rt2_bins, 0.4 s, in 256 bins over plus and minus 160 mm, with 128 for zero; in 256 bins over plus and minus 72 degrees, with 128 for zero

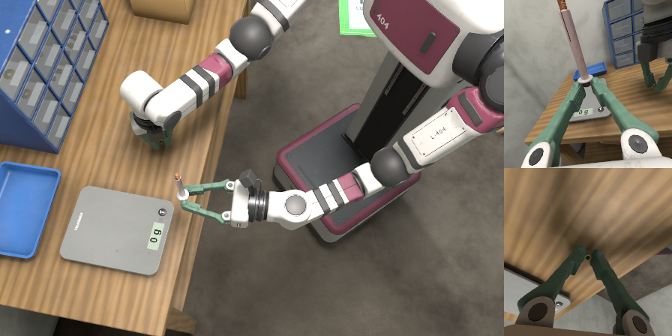R 587 -191 786, 0 0 -100, -95 32 0, 10. L 614 5 892, 77 -64 0, -64 -76 -6, 11. Camera 683 283 1722, -23 -29 -93, -83 56 3

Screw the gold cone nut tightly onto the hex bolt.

0 130 139 164 139 117 131 254 128 128 128 142 117 127 254
